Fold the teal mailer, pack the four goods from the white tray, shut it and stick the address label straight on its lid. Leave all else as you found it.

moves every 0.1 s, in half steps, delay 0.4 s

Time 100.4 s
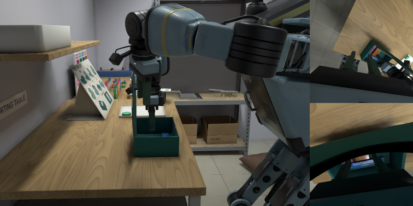C514 R497590518499600500493500600063e514518590 L494552456499597524460478589035e550510392

R498498618500500500497e545492599
R490500616
R479502613
R458508606
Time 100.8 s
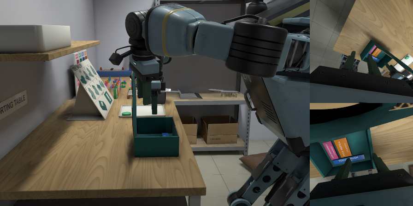C514 R498583540500600500494500600063e519512610 L494552456499597524460478589035e550510392

R440510599
R426512591e519504524
R421512586e509504511
R421512586e501506502
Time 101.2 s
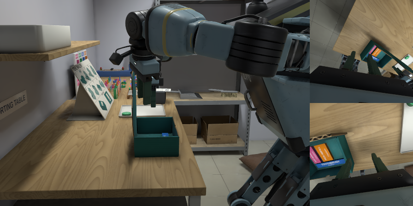C514 R494583566500600500493500600060e530512631 L494551456499597524460478589035e550510392

R422514588501500502500
R421518586
R426524586
R445544579
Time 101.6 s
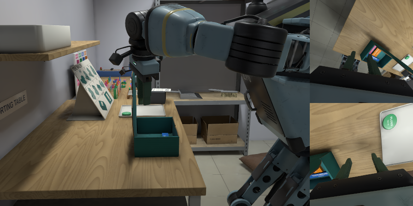C514 R478586586500600500494500600060e535513637 L494552456499597524460478589035e550510392

R468560568
R485546541
R493520516
hold
